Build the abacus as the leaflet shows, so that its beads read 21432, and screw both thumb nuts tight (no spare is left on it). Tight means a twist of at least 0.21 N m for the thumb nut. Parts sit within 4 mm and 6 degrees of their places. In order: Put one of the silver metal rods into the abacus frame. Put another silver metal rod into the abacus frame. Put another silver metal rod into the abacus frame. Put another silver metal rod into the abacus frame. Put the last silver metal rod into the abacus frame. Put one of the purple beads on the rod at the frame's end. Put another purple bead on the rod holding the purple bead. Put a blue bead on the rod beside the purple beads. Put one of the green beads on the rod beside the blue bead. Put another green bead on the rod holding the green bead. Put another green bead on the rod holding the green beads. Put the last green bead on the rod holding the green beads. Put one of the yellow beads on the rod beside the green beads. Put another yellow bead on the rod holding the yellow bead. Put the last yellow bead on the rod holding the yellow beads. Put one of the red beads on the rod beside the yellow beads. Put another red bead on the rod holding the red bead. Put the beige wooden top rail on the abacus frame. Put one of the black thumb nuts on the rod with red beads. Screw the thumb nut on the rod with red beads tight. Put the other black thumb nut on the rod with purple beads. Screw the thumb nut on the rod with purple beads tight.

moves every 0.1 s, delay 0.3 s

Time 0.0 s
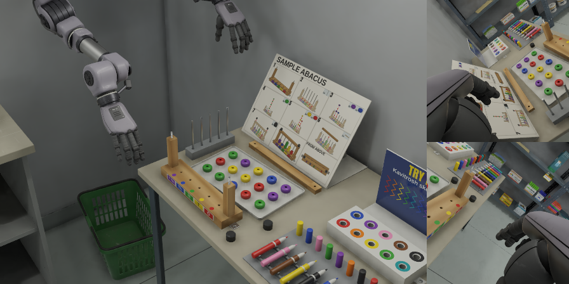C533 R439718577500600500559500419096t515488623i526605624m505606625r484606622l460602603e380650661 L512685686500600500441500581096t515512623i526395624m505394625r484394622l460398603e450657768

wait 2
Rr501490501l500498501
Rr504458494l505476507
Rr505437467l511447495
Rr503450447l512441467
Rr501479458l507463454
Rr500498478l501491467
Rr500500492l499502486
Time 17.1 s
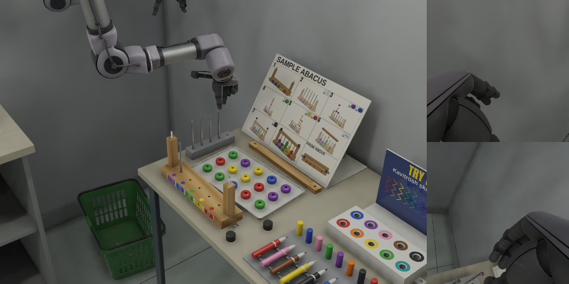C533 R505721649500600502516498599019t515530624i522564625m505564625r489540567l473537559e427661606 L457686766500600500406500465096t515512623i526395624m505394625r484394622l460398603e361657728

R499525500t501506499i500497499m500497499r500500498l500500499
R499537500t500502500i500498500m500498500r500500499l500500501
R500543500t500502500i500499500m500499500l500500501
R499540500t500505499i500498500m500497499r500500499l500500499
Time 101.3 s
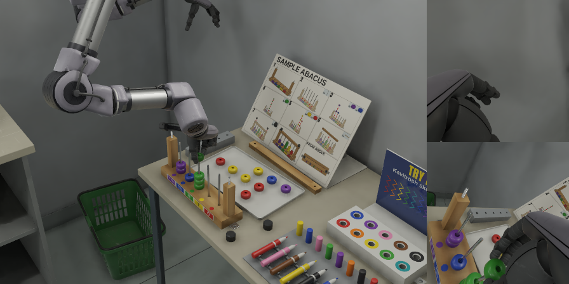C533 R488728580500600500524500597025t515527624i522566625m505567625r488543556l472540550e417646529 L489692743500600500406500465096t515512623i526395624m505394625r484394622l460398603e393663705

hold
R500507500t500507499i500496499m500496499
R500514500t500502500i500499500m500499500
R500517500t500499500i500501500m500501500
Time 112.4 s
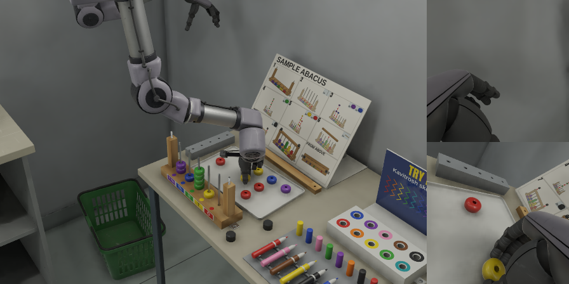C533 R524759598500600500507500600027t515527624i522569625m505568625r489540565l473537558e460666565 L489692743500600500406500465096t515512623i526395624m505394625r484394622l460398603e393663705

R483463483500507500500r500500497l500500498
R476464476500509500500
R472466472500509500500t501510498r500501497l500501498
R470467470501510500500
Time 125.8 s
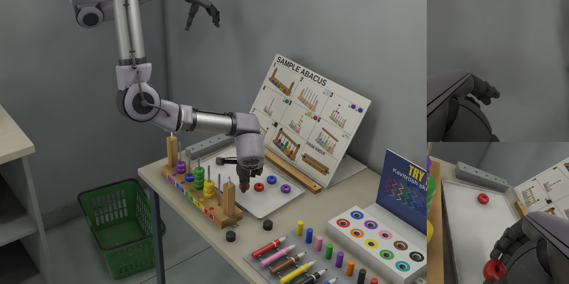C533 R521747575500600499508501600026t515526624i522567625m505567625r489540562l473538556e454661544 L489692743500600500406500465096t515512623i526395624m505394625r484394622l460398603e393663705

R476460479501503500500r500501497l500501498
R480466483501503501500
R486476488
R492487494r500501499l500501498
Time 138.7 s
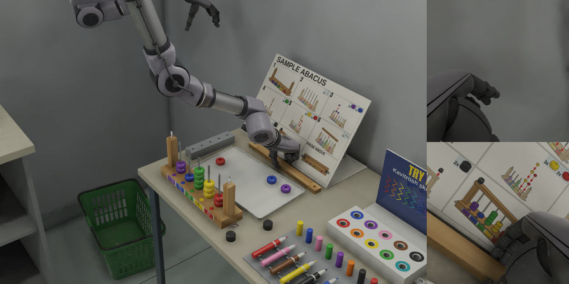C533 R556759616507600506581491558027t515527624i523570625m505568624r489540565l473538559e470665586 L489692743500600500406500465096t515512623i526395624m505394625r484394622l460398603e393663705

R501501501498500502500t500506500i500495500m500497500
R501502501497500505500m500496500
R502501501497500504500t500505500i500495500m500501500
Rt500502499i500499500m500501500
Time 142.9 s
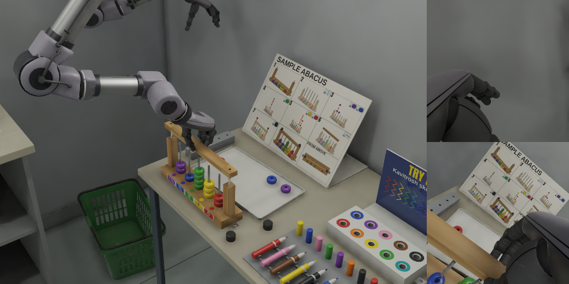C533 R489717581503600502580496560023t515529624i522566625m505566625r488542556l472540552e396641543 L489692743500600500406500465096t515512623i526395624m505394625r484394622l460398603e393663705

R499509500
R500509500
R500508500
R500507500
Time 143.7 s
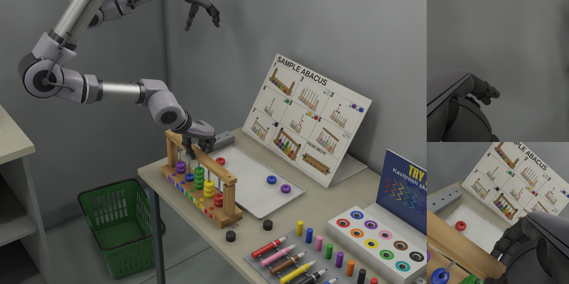C533 R488724581503600502580496560023t515529624i522566625m505566625r488542556l472540552e398643546 L489692743500600500406500465096t515512623i526395624m505394625r484394622l460398603e393663705

hold
hold
R500501500t501510497i500495498m500495498
Rt500501500i500499500m500499500
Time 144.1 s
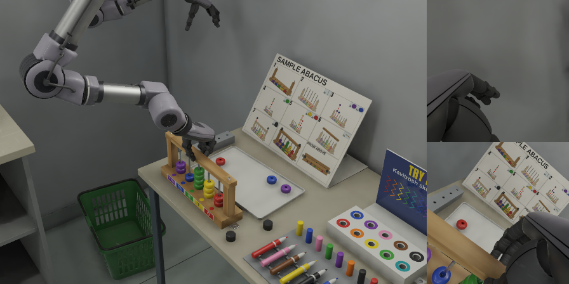C533 R489726581503600502580496560026t515527624i522567625m505567625r488542556l472540552e398644546 L489692743500600500406500465096t515512623i526395624m505394625r484394622l460398603e393663705

Rt500499500i500501500m500501500
hold
Rt500500499i500501500m500501500
Rt500499500i500501500m500501500
Rt500495500i500505500m500505500
Rt500492500i501507500m500507500r500499505l500499504
Rt500494500i500505500l501498505
Rm500502500r500499506l500498505
Rr500499505l500499504
Rr500499504l500500503
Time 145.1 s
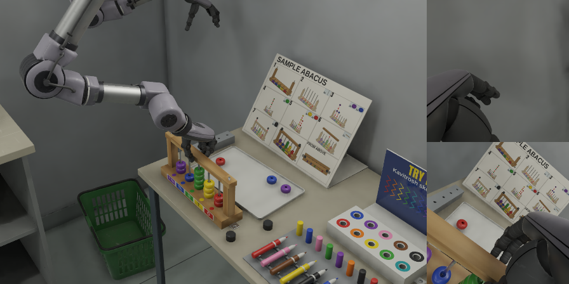C533 R488726581503600502580496560038t515520624i523574625m505574625r488541559l473539554e398644546 L489692743500600500406500465096t515512623i526395624m505394625r484394622l460398603e393663705

hold
Rr500500501
R500493500
R500481500
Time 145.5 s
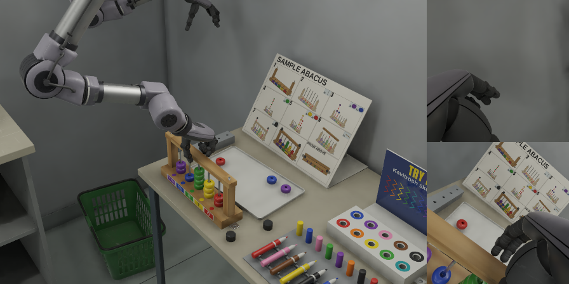C533 R488726581503600502580496560041t515519624i523574625m505574625r489540565l473537559e398644546 L489692743500600500406500465096t515512623i526395624m505394625r484394622l460398603e393663705

R507469497
R518463493
R533469488500499501500
R545482484
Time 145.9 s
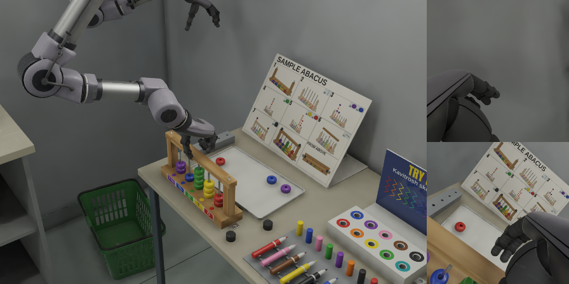C533 R489719580503600502580496560041t515519624i523574625m505574625r489540566l473538559e397642543 L489692743500600500406500465096t515512623i526395624m505394625r484394622l460398603e393663705

R551497480500498501500
R551508477
R547517475499499500500
R540526475499499500500
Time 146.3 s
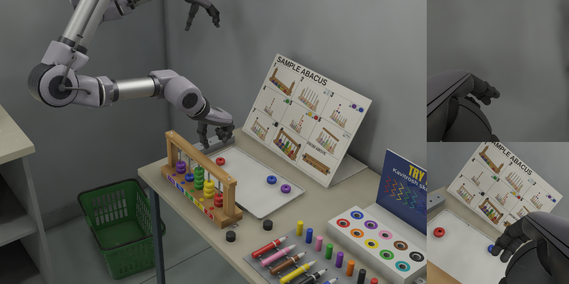C533 R503711575502600502579497561041t515519624i523574625m505574625r489540566l473538559e409641529 L489692743500600500406500465096t515512623i526395624m505394625r484394622l460398603e393663705

R532535474499498500500
R526541473
R522544473499499500500
R520544474499499500500
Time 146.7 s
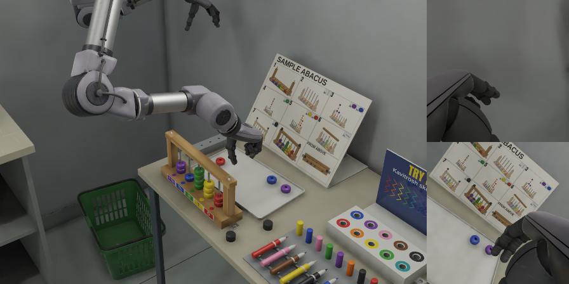C533 R521719565501600501578498563041t515519624i523574625m505574625r489540566l473538559e431643519 L489692743500600500406500465096t515512623i526395624m505394625r484394622l460398603e393663705

R521544474499498500500
R520543474
R518538477499499501500
R514531481
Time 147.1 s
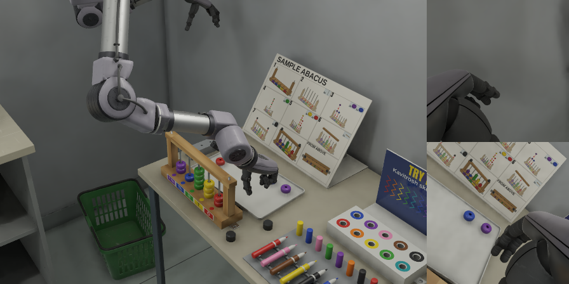C533 R532740552501600501576499565041t515519624i523574625m505574625r489540566l473538559e445651526 L489692743500600500406500465096t515512623i526395624m505394625r484394622l460398603e394663705

R509519489
R503509495
hold
hold
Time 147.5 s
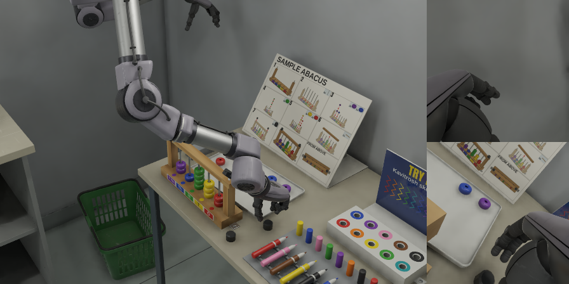C533 R538752545500600500575500566041t515519624i523574625m505574625r489540566l473538559e456654531 L489692743500600500406500465096t515512623i526395624m505394625r484394622l460398603e393663705

hold
R499508500t500503500i500497500m500497500
R499515500t500505500i500495500m500496500
R499514501m500496500
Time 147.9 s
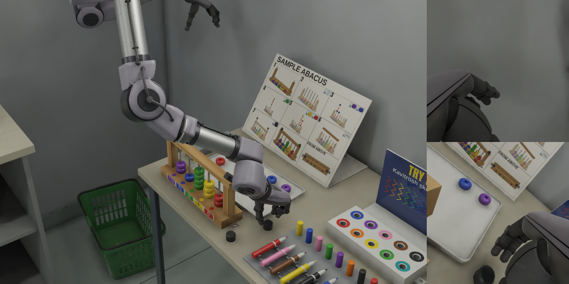C533 R538754544500600500575500566041t515519624i523574625m505574625r489540566l473538559e459655533 L489692743500600500406500465096t515512623i526395624m505394625r484394622l460398603e393663705

R500509500t500504500i500495500m500496500
Rt500503500i500495500m500496500
Rt500503500i500495500m500496500
Rt500504500i500495500m500496500
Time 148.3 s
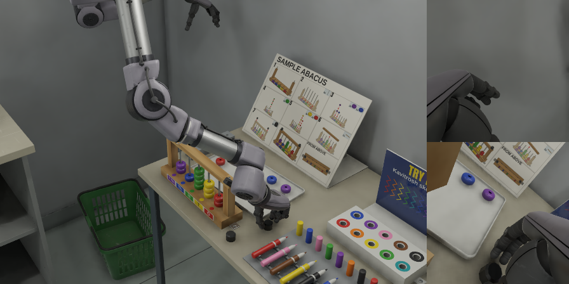C533 R538758544500600500575500566032t515523624i523570625m505570625r489540566l473538559e461656536 L489692743500600500406500465096t515512623i526395624m505394625r484394622l460398603e393663705

Rt500504500i500495500m500496500
R500498500t500499500i500499500m500496500
R500491499i500500499m500495500
R500483499t501505499i500496499m500499500
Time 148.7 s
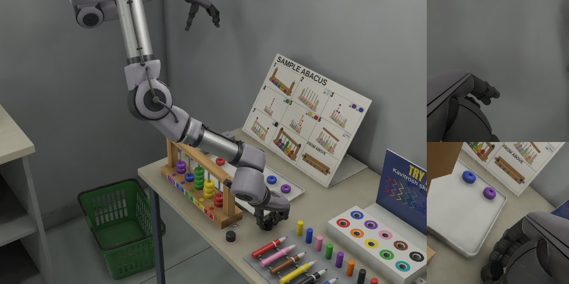C533 R538759544500600500575500566024t515526624i522565626m505565625r489540566l473538559e462656536 L489692743500600500406500465096t515512623i526395624m505394625r484394622l460398603e393663705

R500486499t501514497i499493498m500498498r500500498l500500498
Rt501513497r500500497
R500500501t501512497m500496498r500500497l500500497
Rt501512497i499492498r500500497
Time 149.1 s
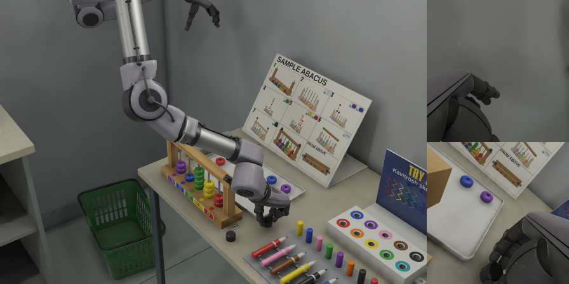C533 R538755544500600500575500566023t515526624i522563625m505563626r489540566l473538559e459655534 L489692743500600500406500465096t515512623i526395624m505394625r484394622l460398603e393663705

Rt501513497m500495498r500500497l500500498 B499500500
Rr500500497l500500498 B493498500
Rt502513497r500501497l500500498 B484496500
Rr500501497l500501498 B480495500
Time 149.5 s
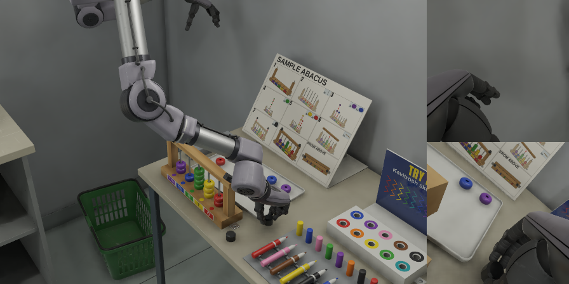C533 R538754544500600500576500566021t515528624i522563625m505563625r489540562l473538556e458655533 L489692743500600500406500465096t515512623i526395624m505394625r484394622l460398603e393663705

Rt502514496i499491497l500501498 B487497500
Rm500494498r500501498l500501498
Rt502515496l500501498
Rr500501499
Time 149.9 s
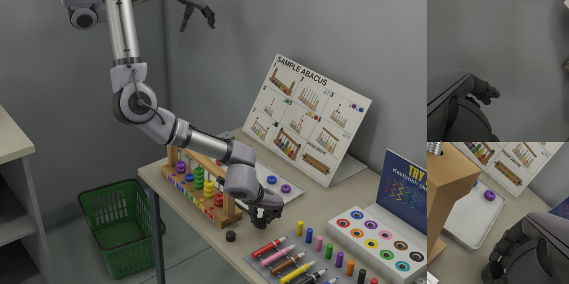C533 R532754540499600500576501566021t515528624i522563626m505563625r488541558l473538553e454655530 L484692739500600500406500465096t515512623i526395624m505394625r484394622l460398603e389663702

Rr500501499l500501499
hold
Rt502516496i499490497r500501500
hold
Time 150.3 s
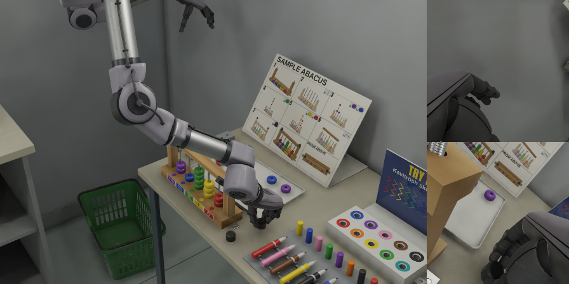C533 R532754541500600500575500566020t515528624i522563625m505563625r488542556l472539551e453655529 L484692739500600500406500465096t515512623i526395624m505394625r484394622l460398603e388663702

hold
R499486500t502517495m500494498
R498471501
R492458502
R485450506
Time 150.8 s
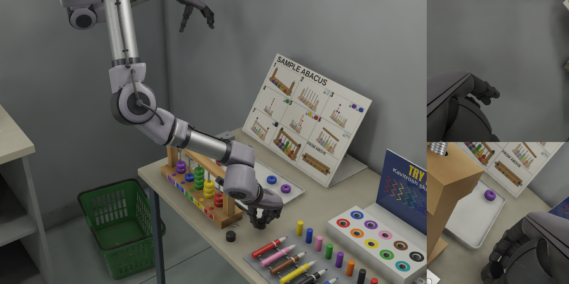C533 R532754541500600500576500565020t515528624i522563625m505563625r488543556l472540551e453655529 L484692739500600500406500465096t515512623i526395624m505394625r484394622l460398603e388663702

R479447510
R476449512
R474450514
R472456514
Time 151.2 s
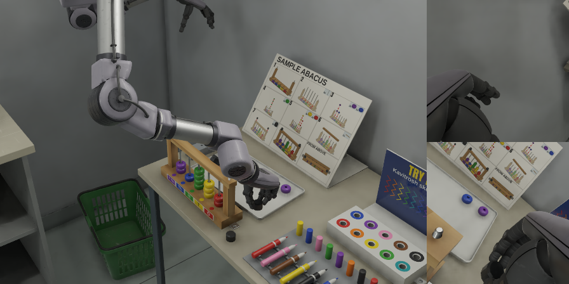C533 R528736542500600499575501566020t515528624i522563625m505563625r488543556l472540551e444647518 L484692739500600500406500465096t515512623i526395624m505394625r484394622l460398603e388663702

R471469515501500500500
R474485514
R484495509
R494498503
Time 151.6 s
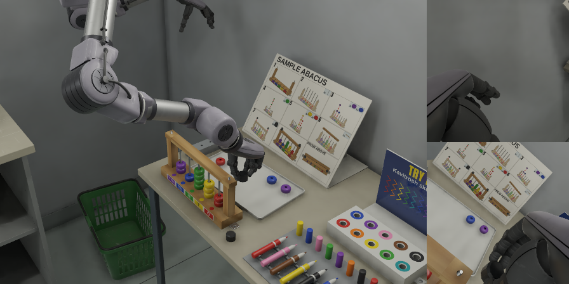C533 R516715548500600499576500566020t515528624i522563625m505563625r488543556l472540551e436626500 L484692739500600500406500465096t515512623i526395624m505394625r484394622l460398603e388663702

hold
hold
R496506501
R494511502
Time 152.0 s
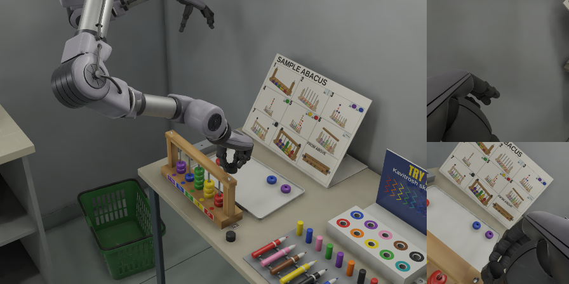C533 R512714551500600500576500565020t515528624i522563625m505563625r488543556l472540551e433625500 L484692739500600500406500465096t515512623i526395624m505394625r484394622l460398603e388663702

R494512502
R497509501
R499506499
R500505500
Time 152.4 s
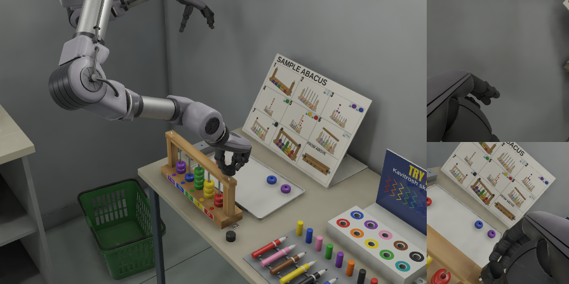C533 R510717551500600500576500565020t515528624i522563625m505563625r488543556l472540551e430628503 L484692739500600500406500465096t515512623i526395624m505394625r484394622l460398603e388663702

R500506500
R501507500500503500500
R501505499500518500500
R500501500500535500500
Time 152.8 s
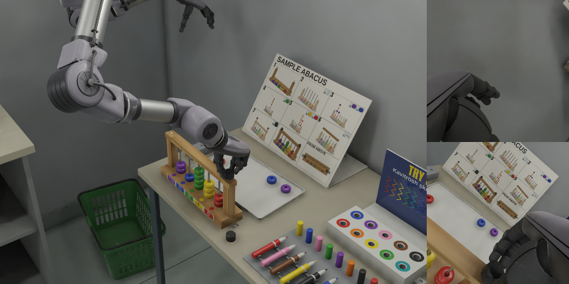C533 R510719551500600500576500565020t515528624i522563625m505563625r488543556l472540551e429630504 L484692739500600500406500465096t515512623i526395624m505394625r484394622l460398603e388663702

R500501500500547500500
R500501500499554500500
R500501500499557500500
R500501499499558499500
